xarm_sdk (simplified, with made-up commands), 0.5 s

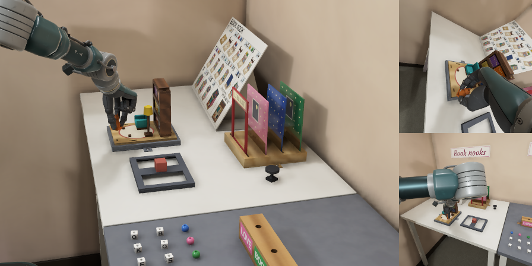R 485 -85 884, -1 0 -100, 46 89 -1, 13, tips 15 31 124, 24 60 125, 6 59 125, -10 43 56, -22 42 51. Base. Camera 533 -1495 1462, 12 91 -40, 99 -13 1
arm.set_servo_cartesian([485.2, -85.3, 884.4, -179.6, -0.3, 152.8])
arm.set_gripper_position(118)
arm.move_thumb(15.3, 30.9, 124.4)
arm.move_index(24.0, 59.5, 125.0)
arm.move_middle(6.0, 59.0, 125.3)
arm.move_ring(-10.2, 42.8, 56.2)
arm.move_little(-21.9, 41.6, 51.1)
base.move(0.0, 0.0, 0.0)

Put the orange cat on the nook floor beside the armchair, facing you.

arm.set_servo_cartesian([493.1, -22.7, 873.8, -180.0, -0.5, 174.3])
arm.set_gripper_position(0)
arm.move_thumb(15.8, 47.9, 118.8)
arm.move_index(22.0, 51.0, 122.5)
arm.move_middle(5.6, 47.5, 119.8)
arm.move_ring(-10.4, 43.1, 56.1)
arm.move_little(-21.4, 41.5, 51.2)
base.move(0.0, -0.2, 0.0)
